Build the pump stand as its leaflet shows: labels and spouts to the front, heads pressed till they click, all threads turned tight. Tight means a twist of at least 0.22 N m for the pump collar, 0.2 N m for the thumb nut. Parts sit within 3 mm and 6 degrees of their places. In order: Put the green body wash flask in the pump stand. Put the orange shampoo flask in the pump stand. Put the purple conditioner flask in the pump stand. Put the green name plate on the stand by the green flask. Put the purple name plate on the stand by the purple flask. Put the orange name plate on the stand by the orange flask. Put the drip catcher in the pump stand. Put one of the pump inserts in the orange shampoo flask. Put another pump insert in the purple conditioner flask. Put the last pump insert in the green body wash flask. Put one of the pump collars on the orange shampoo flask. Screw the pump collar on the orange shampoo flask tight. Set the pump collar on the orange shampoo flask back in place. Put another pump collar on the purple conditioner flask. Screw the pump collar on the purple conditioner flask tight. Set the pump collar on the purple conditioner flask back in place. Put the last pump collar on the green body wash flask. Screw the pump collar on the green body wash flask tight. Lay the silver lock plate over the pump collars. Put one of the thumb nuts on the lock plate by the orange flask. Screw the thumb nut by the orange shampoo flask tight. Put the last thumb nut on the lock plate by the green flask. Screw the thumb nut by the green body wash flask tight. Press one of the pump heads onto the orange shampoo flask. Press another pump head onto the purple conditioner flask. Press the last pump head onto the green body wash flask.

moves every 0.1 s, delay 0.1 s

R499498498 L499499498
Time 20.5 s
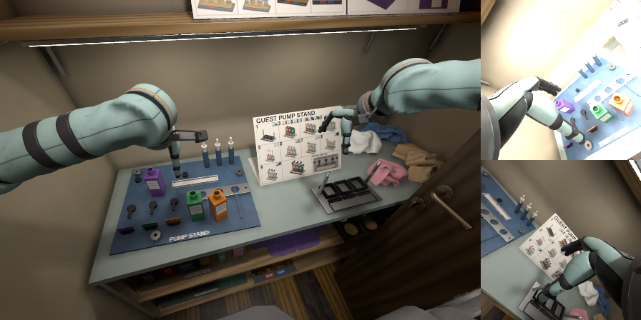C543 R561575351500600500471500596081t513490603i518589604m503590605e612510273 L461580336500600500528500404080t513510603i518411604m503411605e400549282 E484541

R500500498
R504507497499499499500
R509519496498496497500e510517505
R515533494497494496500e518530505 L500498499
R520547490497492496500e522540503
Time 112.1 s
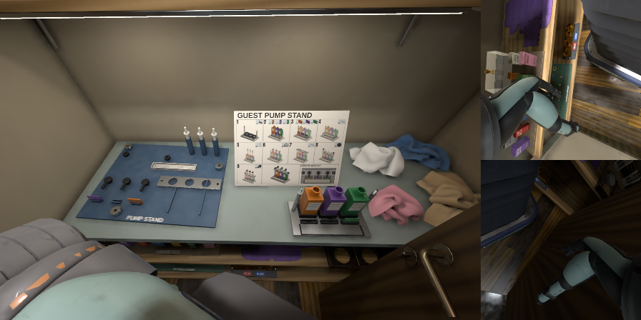C548 R574717196499585447535550579081t513490603i518589604m503590605e539613162 L429717270458585468456450425039t513496604i512425605m506464562e421613222 E527546

hold
hold
hold
B500502502
B500507510
B499514521
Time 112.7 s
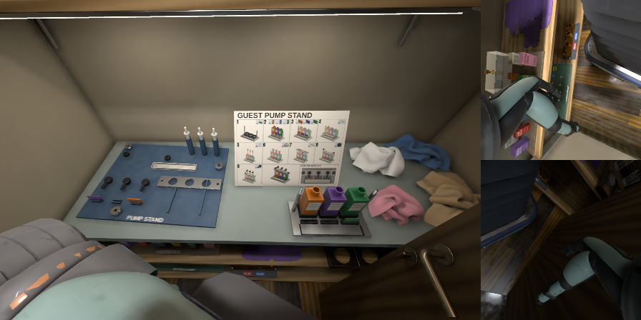C548 R573717196499585447535550579081t513490603i518589604m503590605e538613162 L429717271457585468456450425039t513496604i512425605m506464562e421614223 E527546

B498521532
L498501502 B497528543
B496535552
B495540560
B495545567
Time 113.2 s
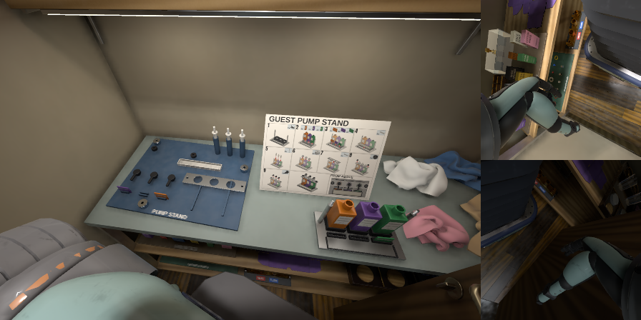C548 R573717196499585447535550579081t513490603i518589604m503590605e538613163 L429717271457585468456450425039t513496604i512425605m506464562e419614222 E527546

B494548572
B494550575
B493552577
B493552578
B493551576
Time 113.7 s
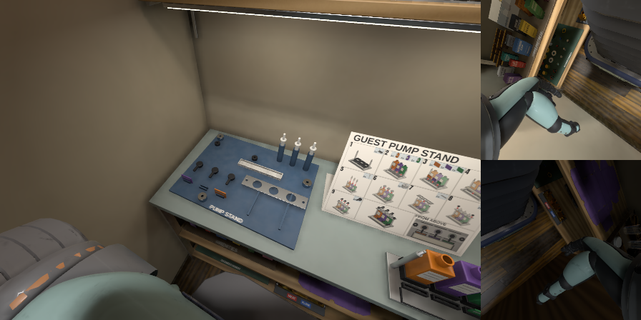C548 R573717196499585447535550579081t513490603i518589604m503590605e538613163 L429717270458585468456450425039t513496604i512425605m506464562e419614221 E527546

B494549573
B495546568
B495542562
B496537555
B497530546
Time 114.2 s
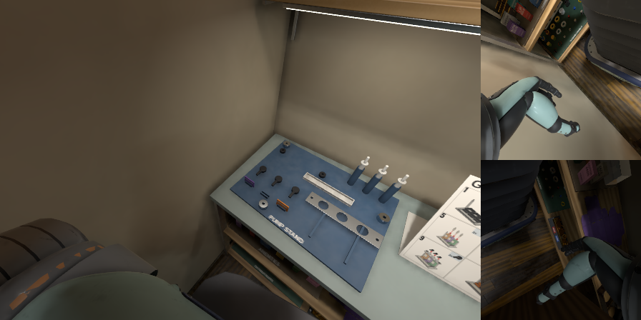C548 R574717196499585447535550579081t513490603i518589604m503590605e539613162 L430718270458585468456450425039t513496604i512425605m506464562e421614221 E528546

B497524535
B498517524
B499509514
hold
hold
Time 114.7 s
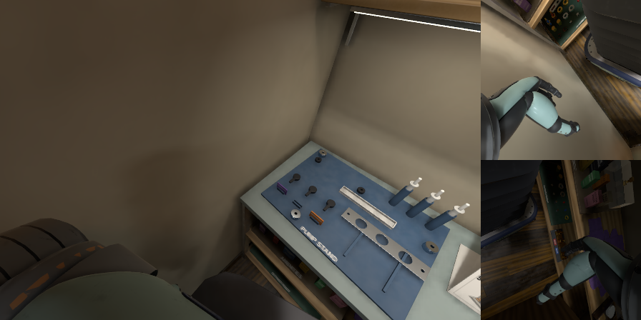C548 R575717196499585447535550579081t513490603i518589604m503590605e540613161 L430718270458585468456450425039t513496604i512425605m506464562e423614222 E528546

hold
hold
hold
E499500
E485500
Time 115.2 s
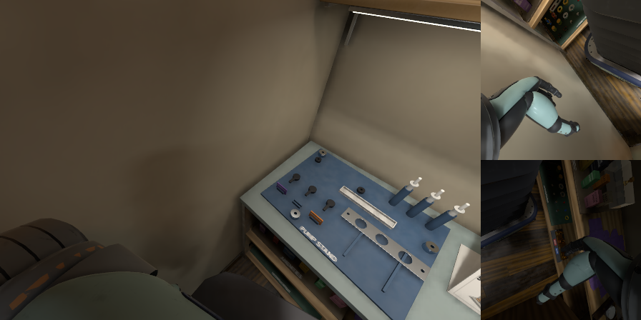C548 R574717196499585447535550579081t513490603i518589604m503590605e539613162 L429717271458585468456450425039t513496604i512425605m506464562e422614223 E527546

E459500
E425500
E394500
E371500
E361500
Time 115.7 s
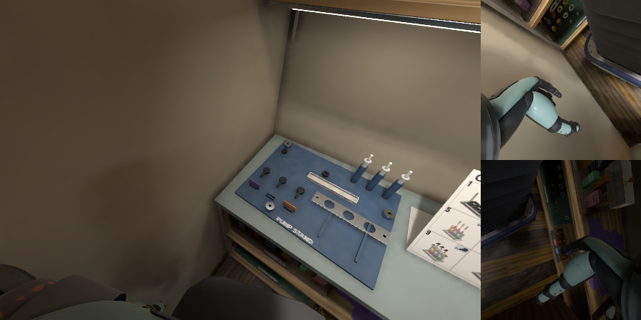C548 R580717222516585450507550586081t513490603i518589604m503590605e559613178 L419717245470585456483450415039t513496604i512425605m506464562e428614197 E508546

E365500
E383500
E413500
E449500
hold
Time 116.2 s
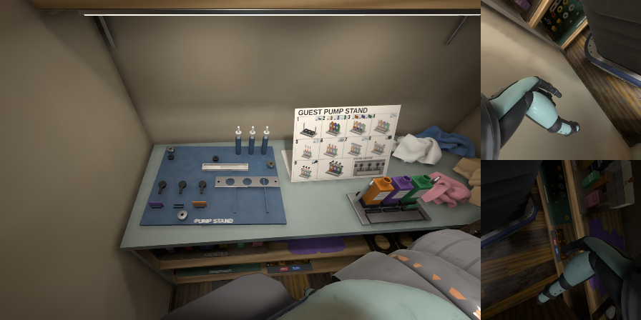C548 R568717272543585469454550573081t513490603i518589604m503590605e577613224 L425717194503585447537450422039t513496604i512425605m506464562e461614161 E472546

hold
hold
hold
hold
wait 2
R501496502500501501500
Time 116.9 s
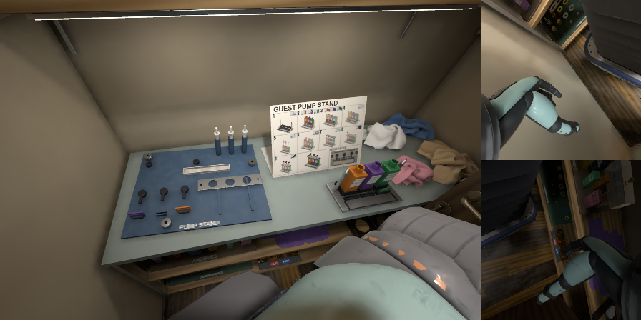C548 R566717275545585472450550571081t513490603i518589604m503590605e577613228 L427718190505585447541450424039t513496604i512425605m506464562e464614159 E469546

R505489505500505503500e504496496
R509479509500508506500e507492492
R513468513501510509500e512488489
R514457518502511512500e515484486
R512444522504509516500e516480484
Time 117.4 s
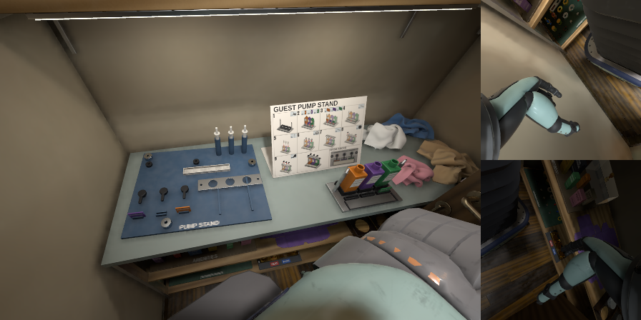C548 R570703281528590467455542579081t513490603i518589604m503590605e582608223 L427717190505585447541450424039t513496604i512425605m506464562e464614159 E469546

R509432524506506518500e517476483
R503423524509501519500e518474483
R496418521510496519500e517473484
R490417515511491518500e515473486
R485422509511488516500e513474487
